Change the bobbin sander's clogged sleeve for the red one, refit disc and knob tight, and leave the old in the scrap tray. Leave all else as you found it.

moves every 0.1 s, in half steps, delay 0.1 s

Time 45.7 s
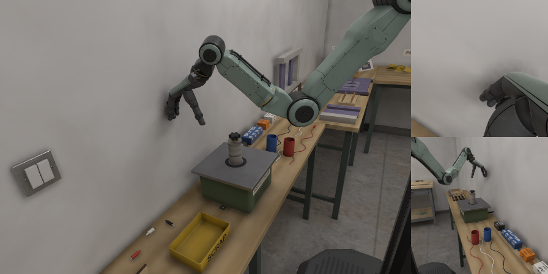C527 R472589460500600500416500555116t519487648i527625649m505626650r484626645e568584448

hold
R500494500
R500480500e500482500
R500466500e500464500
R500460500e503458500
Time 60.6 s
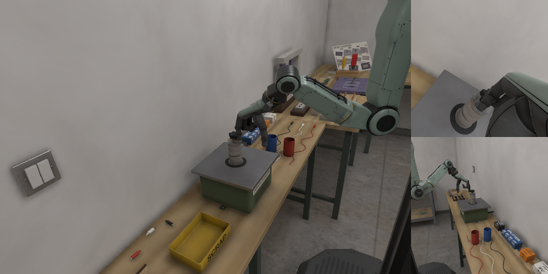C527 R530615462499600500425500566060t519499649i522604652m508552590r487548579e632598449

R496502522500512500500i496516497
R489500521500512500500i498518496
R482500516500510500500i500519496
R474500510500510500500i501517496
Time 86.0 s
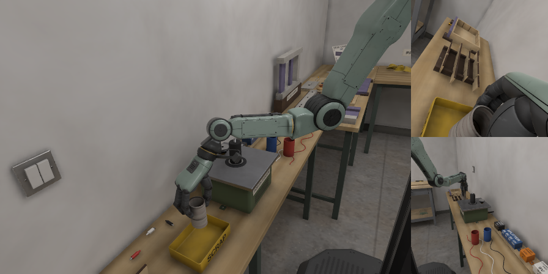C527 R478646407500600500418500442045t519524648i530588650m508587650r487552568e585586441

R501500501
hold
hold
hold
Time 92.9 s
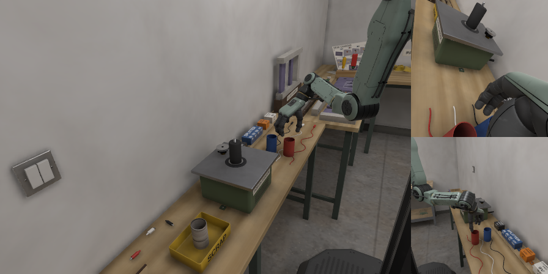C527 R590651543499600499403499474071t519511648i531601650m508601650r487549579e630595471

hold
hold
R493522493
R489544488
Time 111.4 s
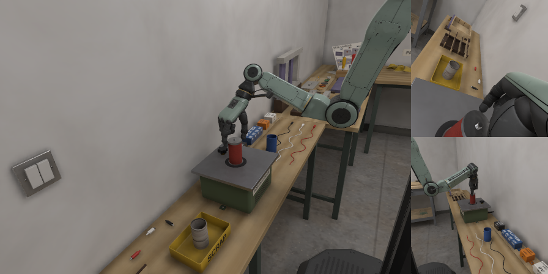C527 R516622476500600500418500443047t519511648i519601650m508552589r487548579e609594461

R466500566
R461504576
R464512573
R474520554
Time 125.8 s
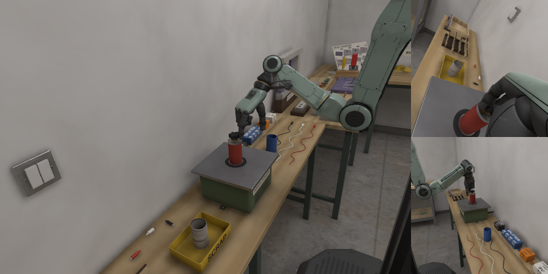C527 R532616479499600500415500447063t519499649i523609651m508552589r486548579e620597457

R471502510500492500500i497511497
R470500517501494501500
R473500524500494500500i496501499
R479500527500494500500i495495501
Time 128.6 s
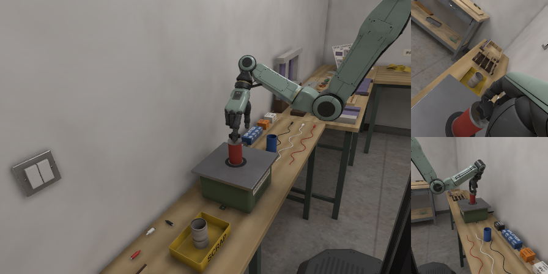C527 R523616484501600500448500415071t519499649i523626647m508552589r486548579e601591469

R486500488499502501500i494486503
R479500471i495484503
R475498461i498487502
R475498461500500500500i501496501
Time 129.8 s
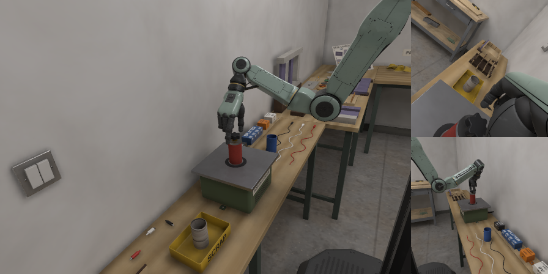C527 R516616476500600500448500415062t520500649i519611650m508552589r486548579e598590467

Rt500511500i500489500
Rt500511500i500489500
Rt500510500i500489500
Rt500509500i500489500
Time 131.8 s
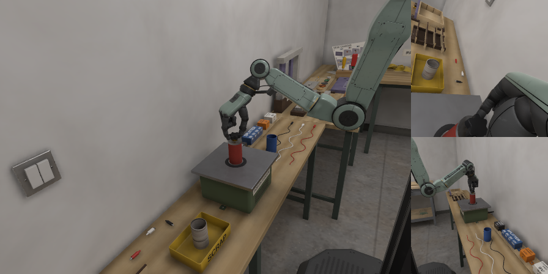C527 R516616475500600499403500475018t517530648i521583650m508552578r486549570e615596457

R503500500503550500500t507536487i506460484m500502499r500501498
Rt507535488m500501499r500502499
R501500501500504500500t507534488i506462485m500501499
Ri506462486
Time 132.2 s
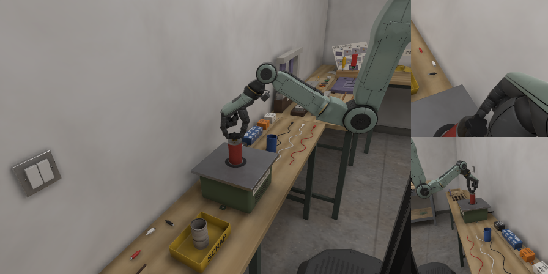C527 R516616475500600500401500511019t517530648i521582650m508554576r486551568e620597453

Rt507533489i505463486
R500500497500520500500
R502500496500550497500t506534488i504462485
R503500497500568497500
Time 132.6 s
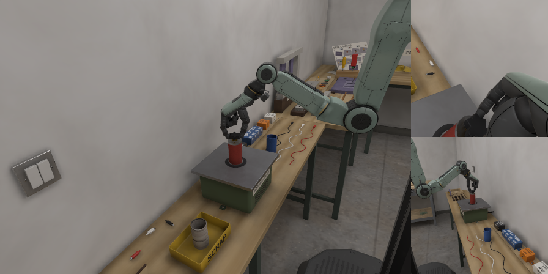C527 R516616475499600500402499518020t517529648i522582650m508554576r486552568e621597452

R501500499500572500500t510534489i505463486
R503500500501572499500
R503500500501574499500t513533489i506465487
R504500502501578499500
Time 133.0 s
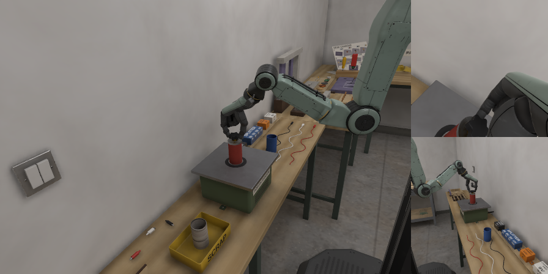C527 R515616475499600500423500564019t513530648i520582650m508554576r486552568e619597450

R506500500500578497500t518532490i506467488
R506498500500562497500t521532490
R507498499500534497500t524531491
R507498499t526530492i500470489
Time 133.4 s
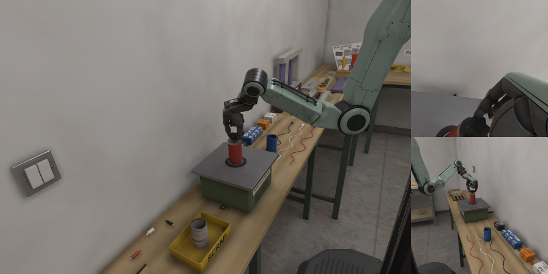C527 R515616475498600500463499593017t506531647i525579650m508554576r486552568e610595448

Rt527530492
Rt528529492i500471490
Rt515515498i500485496
Rt500501500i502500500
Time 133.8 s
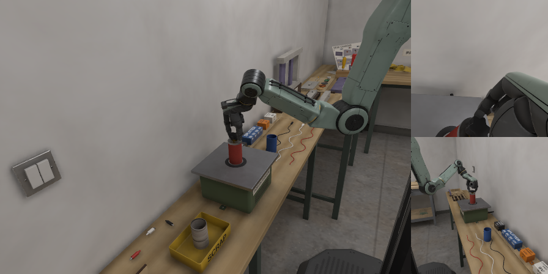C527 R515616475499600501466499594018t506530647i524580650m508554576r486552568e609595448

Rt499500500
Rt499500500i500500499
Rt500499500i499499500
Ri499499500
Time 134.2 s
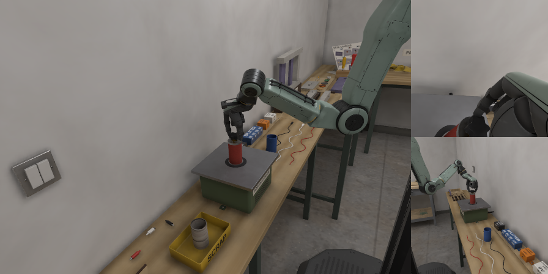C527 R515616475499600501468499595021t506529647i526583651m508554576r486552568e608595448

Rt501495500i499502500m500500501r500500501
Rt507493501i497507499m500499506r500498505
Rt510491501i496512499m500498509r500497508
Rt510491501i495515498m500498509r500497508
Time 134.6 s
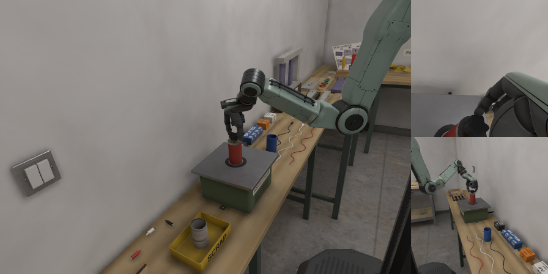C527 R516616475499600500469499595026t508525647i525586651m508554577r486551569e608595448

Rt506490501i496512500m500500507r500499506
Rt504490500i498509500m499500505r500499504
Ri499503500
Rt501496500m500500502
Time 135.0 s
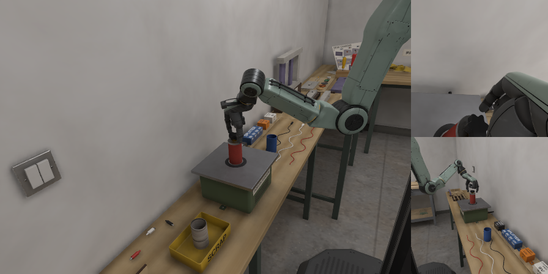C527 R516616475500600500469500595045t518513649i519602650m508552588r486549578e608595448

Rr500500501
hold
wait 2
R500488500
R500468500
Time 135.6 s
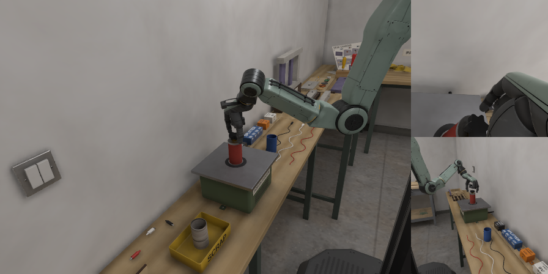C527 R516616475500600500469500595050t519509649i519603650m508552590r486548580e608595448

R506450497500492500500
R516442496500480500500
R523444495500472500500
R527454494500466500500
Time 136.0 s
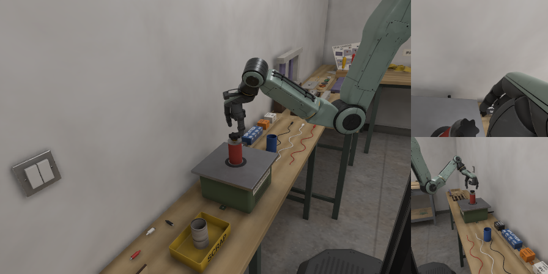C527 R517606474500600500462500592050t519509649i519603649m508552590r486548580e607594448

R529462493499464499500
R526466493499466499500
R521470494500472500500
R516478496500480500500
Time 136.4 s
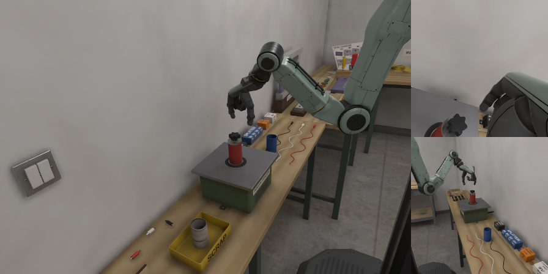C527 R523597473500600500439500579050t519509649i519603649m508552590r486548580e611595449

R509486498500488500500
R504496499
hold
R500500500
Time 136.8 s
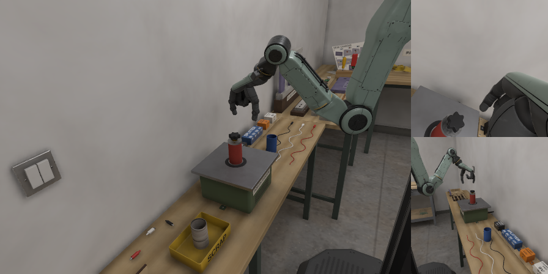C527 R526594472499600500431499573050t519509649i519603649m508552590r486548580e612596450

hold
hold
hold
hold
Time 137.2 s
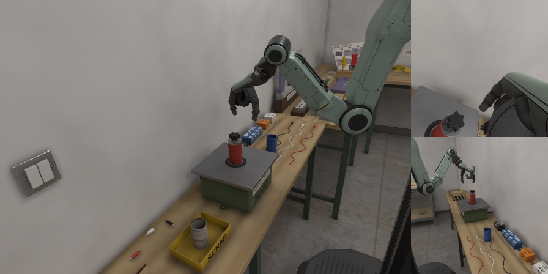C527 R526594472500600500431500573050t519509649i519603649m508552590r486548580e612596450

hold
hold
hold
hold
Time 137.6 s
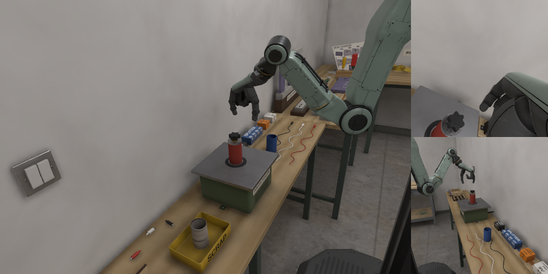C527 R526594472500600500432500573050t519509649i519603649m508552590r486548580e612596450

done
